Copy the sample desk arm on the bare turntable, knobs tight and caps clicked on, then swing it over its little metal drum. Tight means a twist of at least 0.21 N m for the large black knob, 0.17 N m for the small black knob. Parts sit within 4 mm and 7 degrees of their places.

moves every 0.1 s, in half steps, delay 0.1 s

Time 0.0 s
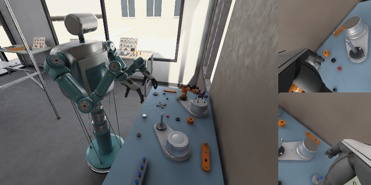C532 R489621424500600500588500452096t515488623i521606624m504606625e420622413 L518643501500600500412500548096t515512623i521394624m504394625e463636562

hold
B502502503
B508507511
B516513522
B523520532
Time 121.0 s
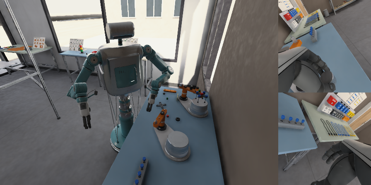C532 R417652406500600500525500403059t515510624i521584625m504584626e369640476 L516684478475597502508500600026t514476624i521435626m504434625e568638564

L550416471500470500500
L556422468500470500500
L563434462500466500500
L572448460500460500500
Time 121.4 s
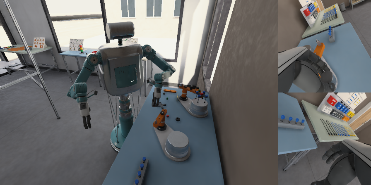C532 R417652406500600500525500403059t515510624i521584625m504584626e369640476 L526668473475597497488500599026t514476624i521435626m504434625e572634561

L578470456500456500500
L579492454500456500500
L561516463498466499500
L538530477499478497500
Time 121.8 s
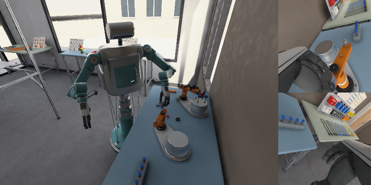C532 R417652406500600500525500403059t515510624i521584625m504584626e369640476 L543662462476597489456500590026t514476624i521435626m504434625e572632556

L518524491
hold
hold
L499500502500500500500
hold
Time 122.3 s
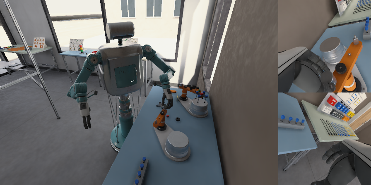C532 R417652406500600500525500403059t515510624i521584625m504584626e369640476 L547666460478597487450501587026t514476624i521435626m504434625e571634556

L500508500
L498518499499500502500e501500503
L498522499
L500520500
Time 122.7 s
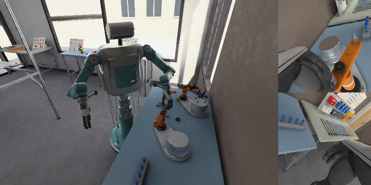C532 R417652406500600500525500403059t515510624i521584625m504584626e369640476 L547668460477597487450500587026t514476624i521435626m504434625e571634556

L499520502
L499520502
L500516500
hold
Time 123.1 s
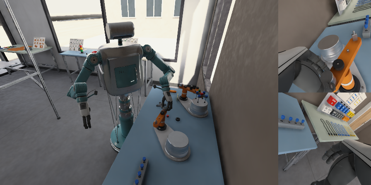C532 R417652406500600500525500403059t515510624i521584625m504584626e369640476 L547671460477596486450501587026t515476624i521435626m504435624e570635557

hold
L500504500
L499496502
L500494500
hold
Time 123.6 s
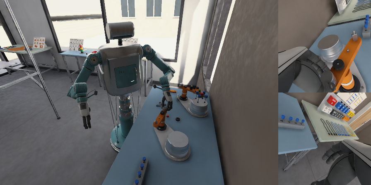C532 R417652406500600500525500403059t515510624i521584625m504584626e369640476 L547671460477596487450500587026t515476624i521435626m504434624e570635557

hold
L500498500t501487497i500509497m500503499
L500500500t500501500i500501500m500501500
Li500499500m500499500
L500498500t500501500i500498500m500498500
L499484502t500501500i500498500m500497500
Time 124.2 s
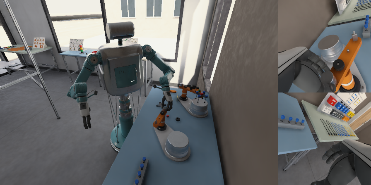C532 R417652406500600500525500403059t515510624i521584625m504584626e369640476 L547671460477596487450500587030t514478625i521433626m503433625e570635557

L500470500t500502500i500497500m500497500
L500464500t501507500i500491500m500493500
L500466500t501505500i500492499
L500478500t501502500
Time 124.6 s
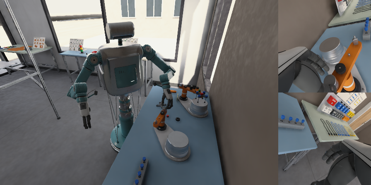C532 R417652406500600500525500403059t515510624i521584625m504584626e369640476 L546665460477596486450500587039t515482625i521427626m503428625e571634556

hold
Lm501499500
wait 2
Le482522500
Le461544498
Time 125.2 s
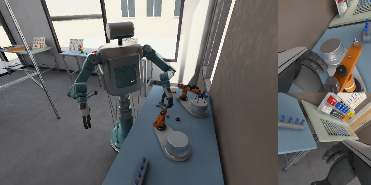C532 R417652406500600500525500403059t515510624i521584625m504584626e369640476 L547663460477596487450500587043t515482624i521424625m504424625e572633555

Le445554497
L500500500e438554494
L500500500e433552491
Le430548488
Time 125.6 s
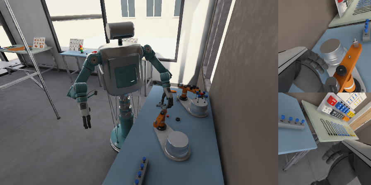C532 R417652406500600500525500403059t515510624i521584625m504584626e369640476 L546663460477596487450500587043t515482625i521424625m504424625e562643555

Le428542484
Le435532483
hold
hold
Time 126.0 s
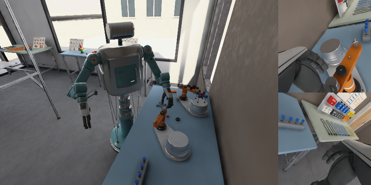C532 R417652406500600500525500403059t515510624i521584625m504584626e369640476 L546663460477596487450500587043t515482625i521424625m504424625e547652552

hold
L500500500
hold
L510492507501498498500t500501500i500499500m500498500
L530478521504496497500
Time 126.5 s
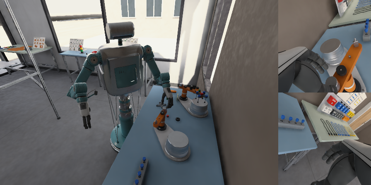C532 R417652406500600500525500403059t515510624i521584625m504584626e369640476 L547663460477596487450500587043t515482625i521424625m504424625e546652552

L551464537504494496500
L565454548503492495500t500501500
L572448556504492493500
L577450561505492494500
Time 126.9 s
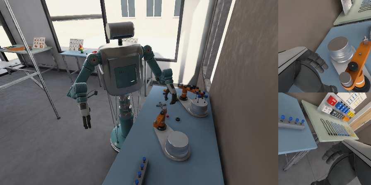C532 R417652406500600500525500403059t515510624i521584625m504584626e369640476 L554657466480597488447500585045t515483624i521423625m504423625e552650554

L579454562506490492500
L580458564506490492500
L578464568506490492500
L579470571508490493500
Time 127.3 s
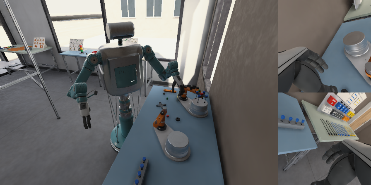C532 R417652406500600500525500403059t515510624i521584625m504584626e369640476 L573646480487599490441500581046t515484625i521423625m504422625e561645561

L579476571508490493500e524480541
L580484573508490493500
L579490575507488490500
L578498577507488490500
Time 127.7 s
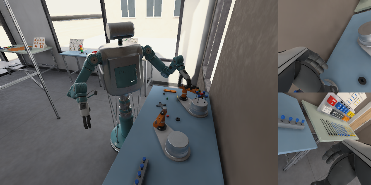C532 R417652406500600500525500403059t515510624i521584625m504584626e369640476 L590641496493600494435500576046t515484625i521423625m504422625e566640571

L575506578508490493500
L575512578508490493500
L572520579508488493500
L570526580508488493500
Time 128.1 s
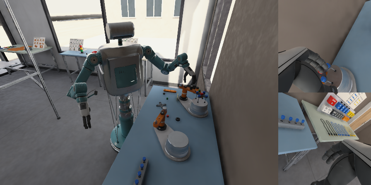C532 R417652406500600500525500403059t515510624i521584625m504584626e369640476 L604641510498600498430500572046t515484625i521423625m504422625e567638582

L567534580508490493500
L565540580509490491500
L562546578508490493500
L558548576508490493500
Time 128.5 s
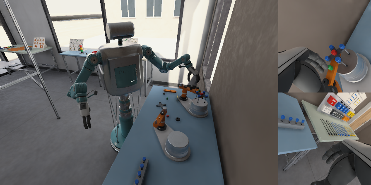C532 R417652406500600500525500403059t515510624i521584625m504584626e369640476 L619647527503600504425500566046t515484625i521423625m504422625e563638592

L556554577508490493500
L554558576508490493500
L552562575507492495500
L551566572507492495500
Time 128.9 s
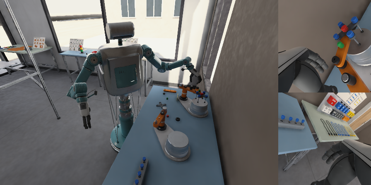C532 R417652406500600500525500403059t515510624i521584625m504584626e369640476 L633660546507599510420500560046t515484625i521423625m504422625e559639597

L547568571507492495500
L546570570507492495500
L544572569507492495500
L542576568507492495500
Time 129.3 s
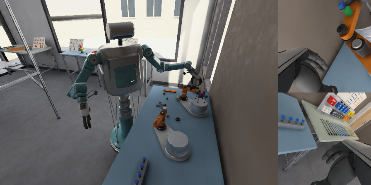C532 R417652406500600500525500403059t515510624i521584625m504584626e369640476 L642672560509598515417499556046t515484625i521423625m504422625e557639599

L540576567507492495500
L539578564507492495500
L533572555504494496500
L523562538504496497500
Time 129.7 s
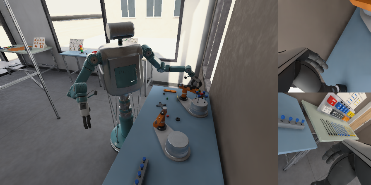C532 R417652406500600500525500403059t515510624i521584625m504584626e369640476 L652690577511597521413499550046t515484625i521423625m504422625e558639598

L514540521502498496500
L505518507
L502504501
hold
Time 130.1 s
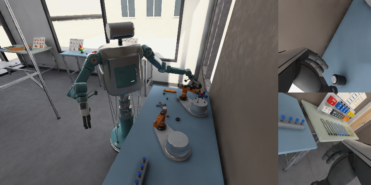C532 R417652406500600500525500403059t515510624i521584625m504584626e369640476 L656699582513597523412500548046t515484625i521423625m504422625e560638596

hold
L501512498t500495500i500504500m500505500
L500524500
L500534500500498500500t500495500i500504500
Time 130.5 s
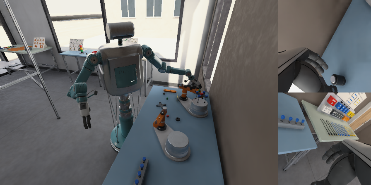C532 R417652406500600500525500403059t515510624i521584625m504584626e369640476 L656701582513597523412500548042t515482625i521425625m504425625e561638595

L500534500t500495500i500504500m500505500
L500528500t500496500i500504500
L501520503t500496500i500504500m500504500
Lt500495500i500504500m500504500
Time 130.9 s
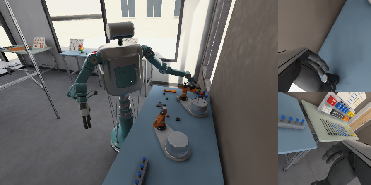C532 R417652406500600500525500403059t515510624i521584625m504584626e369640476 L656708582512597523412500548031t515476625i521430625m504430625e562639592

L500502500t500495500i500504500m500504500
Lt500495500i500504500m500504500
Lt500495500i500504500m500504500
Lt499500500i500504500m500505500
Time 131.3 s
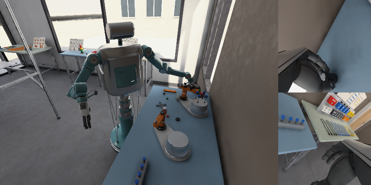C532 R417652406500600500525500403059t515510624i521584625m504584626e369640476 L656708583513597523412500548023t516472625i521434625m504434625e562639591

Lt500495498i500502499m500501499
Lt501485495i499507497m500503498
Lt502476492i499512496m500505498
L501496498t502476491i499514495m500507497
L498474495t502477492m500508497
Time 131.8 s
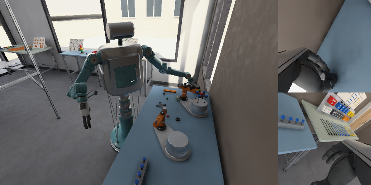C532 R417652406500600500525500403059t515510624i521584625m504584626e369640476 L656708583513597523412500548019t515469624i521435625m504435625e562639591

L496448487500502500500t501485495i499511497m500506498
L489424472500504500500
L485410459499506502500
L481404453499506502500t502483494i500512496m501507497
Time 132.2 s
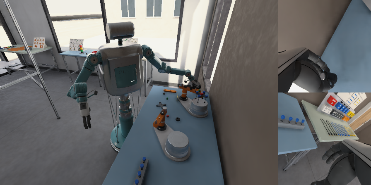C532 R417652406500600500525500403059t515510624i521584625m504584626e369640476 L655699579513597523413500549018t515468624i521435625m504435625e559639596

L484402452500506500500t502480493i500514496
L482402451500506500500t502478492i500515495m501508497e504492504
L482402451500506500500
L479404447499506502500
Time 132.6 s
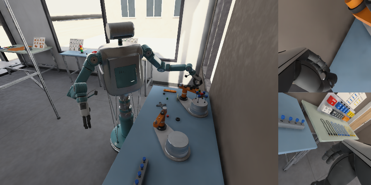C532 R417652406500600500525500403059t515510624i521584625m504584626e369640476 L651678569514597522415500553018t515468624i522436625m504436625e559638599

L476410441501506503500i498514495
L471418432500508500500
L467428423500510500500
L460444415499512502500
